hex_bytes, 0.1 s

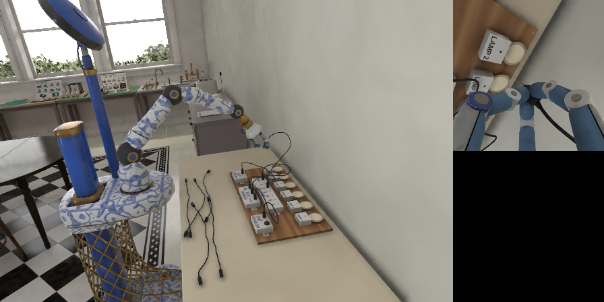R 159 577 1454, 56 82 10, 81 -57 13, 5, tips 0 -8 144, 12 4 145, -11 4 146. Base. Camera 750, -3 38 93, 100 9 0

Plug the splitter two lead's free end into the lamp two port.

7FB76E8D67F980A806FFF800800800800800800800800800800800800
